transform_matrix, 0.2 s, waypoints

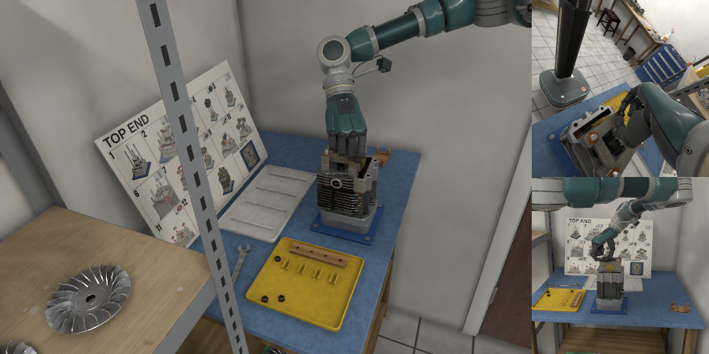R 474 -236 1001, -4 3 -100, -48 88 5, 1, tips 17 34 106, 19 58 107, 7 44 69, -10 40 61, -21 40 55. Base. Camera 308 440 1443, 41 -72 -57, -90 -43 -10
matrix: -0.877 -0.478 -0.040 0.474 -0.479 0.877 0.032 -0.236 0.020 0.048 -0.999 1.001; gripper: 0.001; thumb: 0.017 0.034 0.106; index: 0.019 0.058 0.107; middle: 0.007 0.044 0.069; ring: -0.010 0.040 0.061; little: -0.021 0.040 0.055
base: 0.000 0.000 0.000

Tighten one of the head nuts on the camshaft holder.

matrix: -0.925 0.379 0.006 0.476 0.379 0.924 0.045 -0.239 0.011 0.044 -0.999 1.001; gripper: 0.000; thumb: 0.018 0.040 0.103; index: 0.020 0.052 0.104; middle: 0.007 0.044 0.064; ring: -0.010 0.041 0.058; little: -0.021 0.040 0.052
base: 0.000 0.000 -0.001
